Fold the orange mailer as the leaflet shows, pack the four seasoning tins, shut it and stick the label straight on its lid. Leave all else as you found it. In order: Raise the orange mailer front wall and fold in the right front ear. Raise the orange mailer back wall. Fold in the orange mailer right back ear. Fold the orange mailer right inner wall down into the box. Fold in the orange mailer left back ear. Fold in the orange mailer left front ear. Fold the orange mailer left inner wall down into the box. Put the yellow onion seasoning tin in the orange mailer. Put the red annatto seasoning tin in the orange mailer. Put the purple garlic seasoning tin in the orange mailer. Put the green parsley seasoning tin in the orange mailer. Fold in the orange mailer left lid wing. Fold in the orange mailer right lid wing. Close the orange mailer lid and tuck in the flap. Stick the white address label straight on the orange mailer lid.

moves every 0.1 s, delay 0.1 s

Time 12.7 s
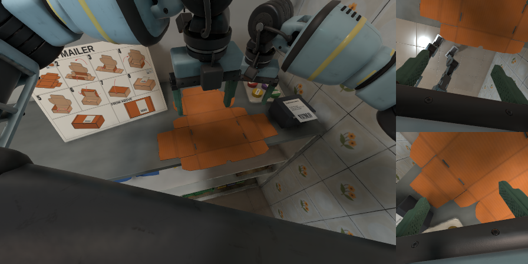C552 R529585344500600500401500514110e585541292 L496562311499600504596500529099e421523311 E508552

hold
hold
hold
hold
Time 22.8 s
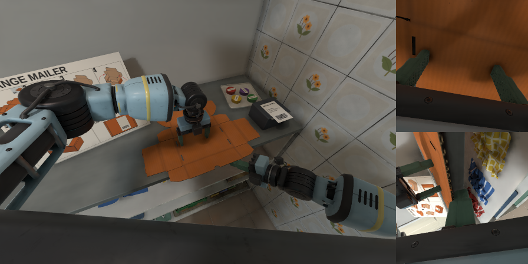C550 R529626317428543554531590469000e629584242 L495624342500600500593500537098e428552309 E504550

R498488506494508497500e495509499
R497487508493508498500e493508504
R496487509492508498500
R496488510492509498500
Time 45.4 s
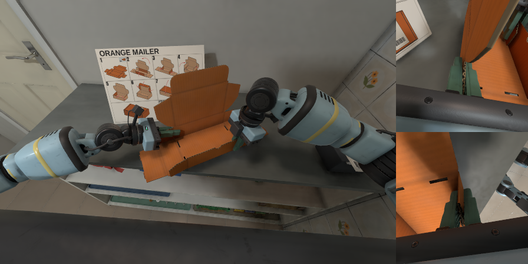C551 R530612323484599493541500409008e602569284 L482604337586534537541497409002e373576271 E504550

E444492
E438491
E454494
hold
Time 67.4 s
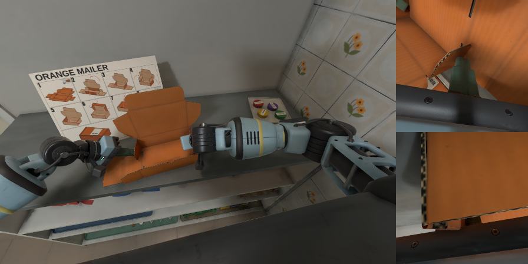C548 R492623348481577561405500470009e580575309 L439620331555571543430568479000e370580240 E488548

L521501503499497513500
L520500508500497512500
L517500512500498509500
L514500514500499506500
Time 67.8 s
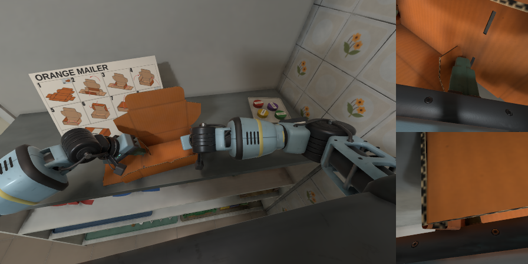C548 R492623348482577561404500471009e580575309 L448620333538581545419552475000e376580251 E488548

L511501517500500505500
L508501517499500504500
L504501511
L499500501
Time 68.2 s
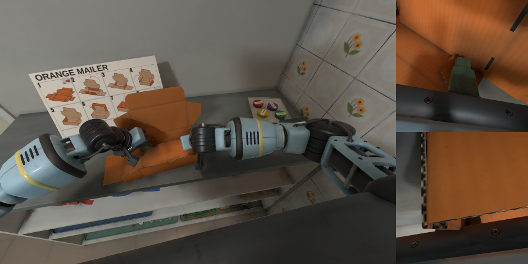C548 R492623348482577561404500471009e580575309 L452620339533583545416548475000e381580257 E488548

L488500484502499501500
L476500471504498502500
L465498478505497503500
L460495488505497504500e476486473
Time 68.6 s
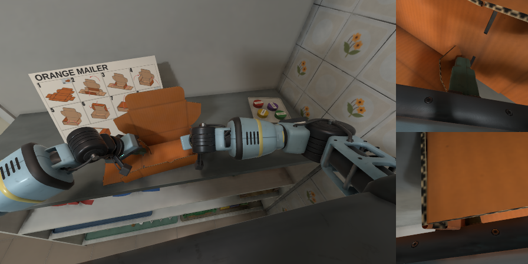C548 R492623348482577562404500471009e580575309 L445620331530582549415547475000e376580251 E488548

L467493483501499502500
L476491470497502499500
L480490461495503497500
L482492457494503496500
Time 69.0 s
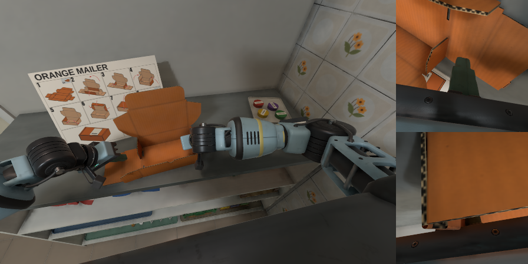C548 R493623347482577561404500471009e580575309 L431616320529582549415546475000e366572238 E488548

L492498457494503496500
L504505458494504497500
L513507464495503498500
L518504472496502499500
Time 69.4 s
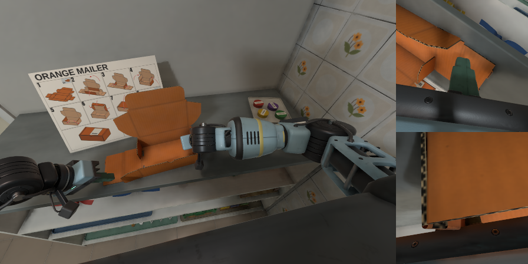C548 R493623347482577561404500471009e580575309 L430615302535584541416548475000e359565223 E488548

L522504480496502499500
L523506489496502499500
L520509506496502499500
L516509521497502499500
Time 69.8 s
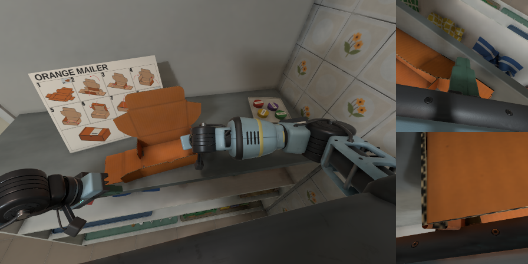C548 R492623347482577561404500471009e580575309 L439618294538586535416547475000e360568223 E488548

L509506522498501499500
L502502516
L496500516499500500500e503498510
L492501519498501500500
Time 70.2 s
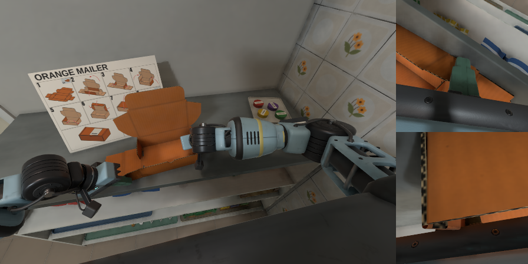C548 R493623347482577561404500471009e580575309 L442620303539586532416547474000e364573232 E488548

L494501522497502500500
L498501523496502500500
L504500524496502501500
L509500522496502502500
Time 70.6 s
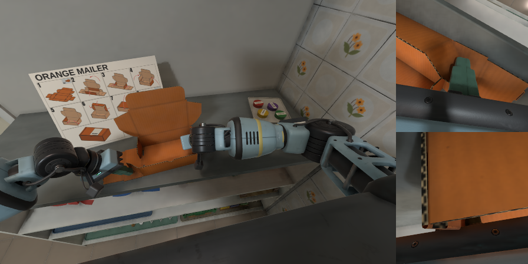C548 R493623348482577562404500472009e580575309 L440620312540588526415546475000e366573239 E488548

L513500518495501502500
L516501515495501503500
L519501510495502503500
L520501506495502503500
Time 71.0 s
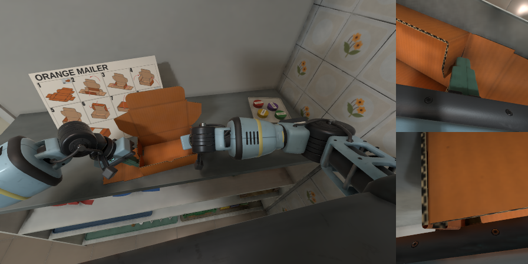C548 R493623348482577562404500472009e580575309 L447620319537591519412541474000e373575251 E488548

L520501501494502503500
L519500497493502502500
L517500494494502502500
L514500493495502503500
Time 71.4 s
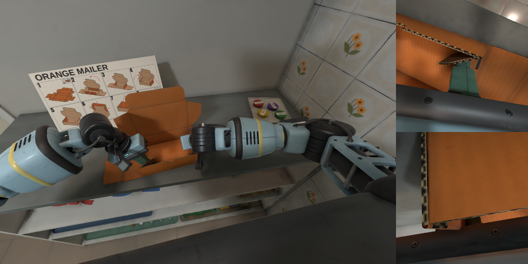C548 R493623348482577561404500472009e580575309 L455620319533594509410535473000e380575260 E488548

L509500495497501502500
L500501500500500501500
L482501508506498502500
L464501512513495504500
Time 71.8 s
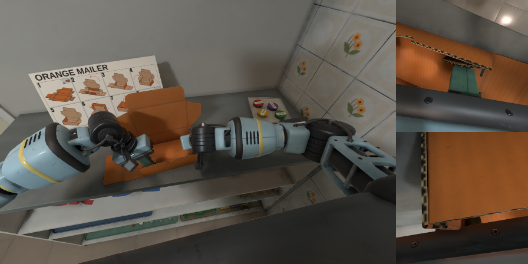C548 R492623348482577561404500471009e580575309 L457620317530595507409531473000e383575263 E488548

L459498500516494504500
L463495487515495504500
L478496489510497503500
L493499497
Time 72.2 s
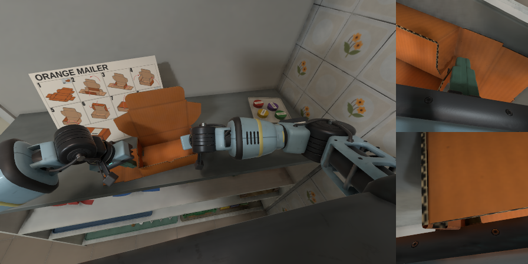C548 R493623348482577561404500471009e580575309 L441619316523593530409532473000e372573250 E488548

hold
hold
hold
hold
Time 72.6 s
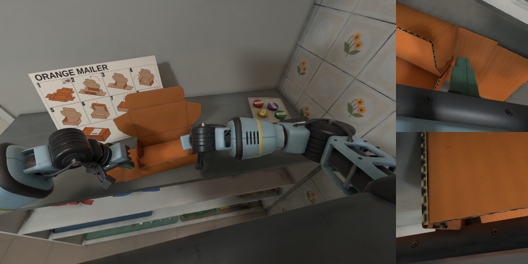C548 R492623348482577561404500471009e580575309 L440619316523592531409532473000e370572247 E488548

L500500501
L499500502
hold
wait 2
R499503502 L485497501498502492500
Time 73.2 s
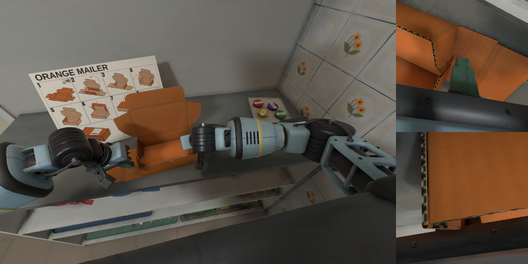C548 R492623348482577561404500471009e580575309 L440618316523592531409532473000e370572247 E488548

R498501503 L468492502497504483500
L456488503497504477500e481494462
L451486503498505474500e489505465
R500502501501500502500 L452494498500504477500e493508469
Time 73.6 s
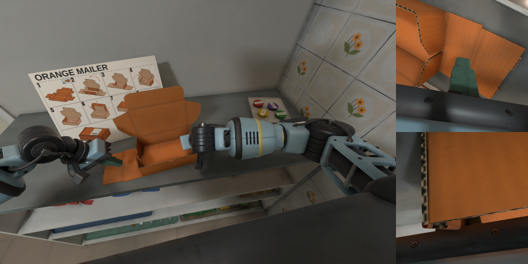C548 R492623348482576562404500471009e579575309 L428615317544586526417550476000e364570236 E488548

R500502501500500504500 L456504493502502482500
R500502501500500506500e509501498 L468513492502501489500
R500501501500500508500 L483517495501500495500
R501501501499500509500 L494513498500500498500
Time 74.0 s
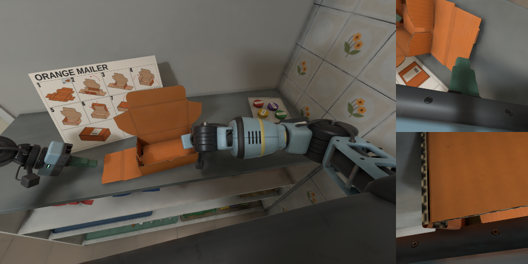C548 R492623348478576561404496471009e582575308 L410615315567570525433571480000e362572225 E488548

R501501501499500508500
R500501501500500506500
R500501501500500504500 L502501500500500500500
L508499503501500497500
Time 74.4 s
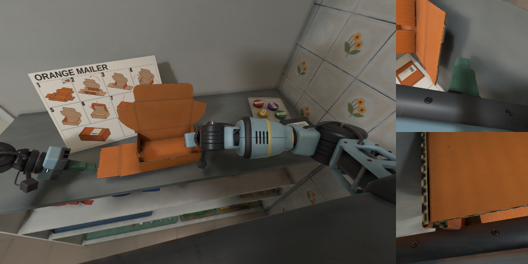C548 R493623348470575559405485472009e586576306 L408618314568569525434572480000e362573224 E488548

L515496505502500493500
R499501501501500500500 L519493506502500491500
R499501501502500499500 L519491506502500492500
R499501501502500497500 L516490505
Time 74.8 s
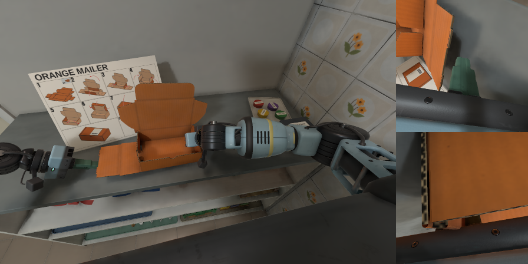C548 R493623348470575559405484472009e586576306 L415616316575561527442579482000e363576226 E488548

R499502501502500496500 L512489504500500502510
R499502500503500494500 L515484506499498511508
R499501500504500493500 L520479510498496518510
R498502500504500493500 L524478511499496519500
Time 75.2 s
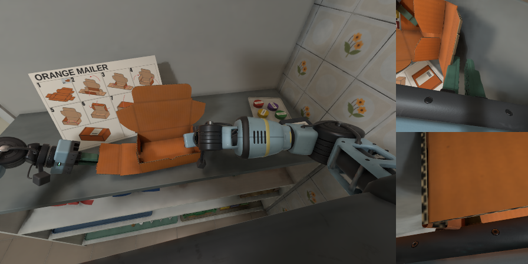C548 R493623348475576560405491471009e584575307 L421611318571565527438576481009e363574228 E488548

R498502500503500494500 L525481511499496517519
L525487511499497518500
R498502500502500499500 L524493511499498519516
L523499510499498518500
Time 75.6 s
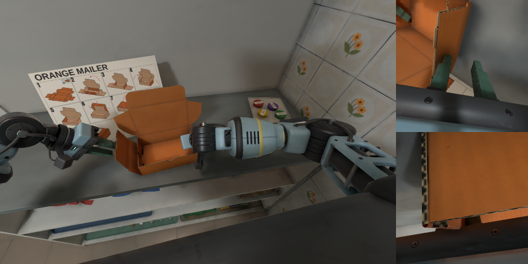C548 R492623348481576562404499472009e580575309 L431603323548583530420555476032e366570240 E488548

L522503510499498518511
L520508509499498516500
L517511508499499515500
R498502500502499500500 L514513507500499513500
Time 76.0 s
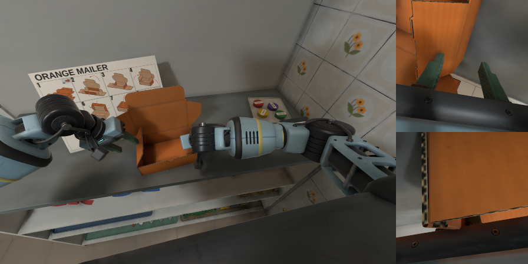C548 R492623348482576562404500472009e579575309 L440604327523592530409532473055e375569256 E488548

L512515507500499512500
L510517506500500511500
L507517504500500510487
L502519503499500510500
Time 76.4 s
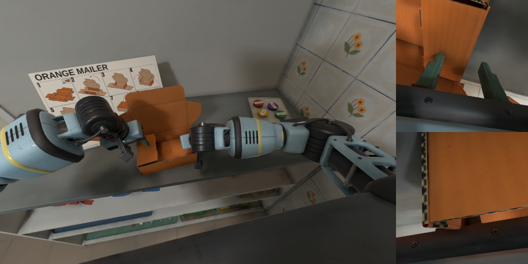C548 R492623348482577562404501472009e579575309 L446610330503595531405512472054e385570267 E488548

R499501500 L497521502498500510489
L495520501498500506500
L494516501498500502494
L495512500500500501500
